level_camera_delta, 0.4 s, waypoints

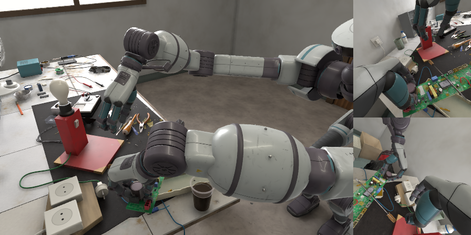R -193 405 625, -27 96 3, -36 -8 -93, 40, tips 21 28 153, 30 88 154, 6 88 155. L -118 508 452, 7 97 22, 98 -2 -22, 25, tips 20 -33 153, 31 -79 154, 5 -79 154. Camera 603, -1 53 85, 100 2 0

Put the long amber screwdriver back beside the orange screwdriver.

R464550523471493458501t500499500i500500500m500499500 L500499501501500500485t504469490i499519493m501511496
